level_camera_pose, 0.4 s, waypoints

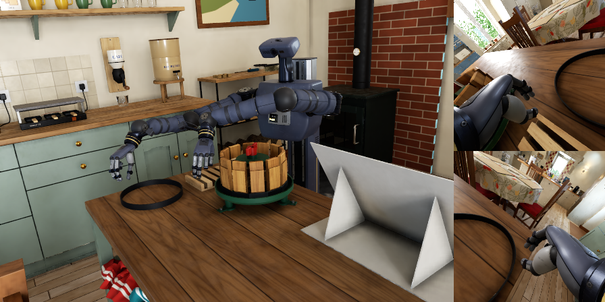R -449 499 1321, 2 96 -28, -66 -20 -72, 24, tips 15 28 124, 23 66 125, 7 67 125, -10 40 66, -21 39 60. L -145 482 1256, -15 98 -16, 3 16 99, 24, tips 15 -27 125, 24 -67 125, 7 -67 125, -10 -40 66, -22 -39 59. Base. Camera 560, -2 30 95, 100 7 0
R388625580502596472434480428024t500500500i500500500m500500500r500500500l500500500 L464620564485598484503516599024t500500500i500500500m500500500r500500500l500500500 B500500500

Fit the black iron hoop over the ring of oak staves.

R387626580501596471433479428024 L448625548475596485522521595025l501500500
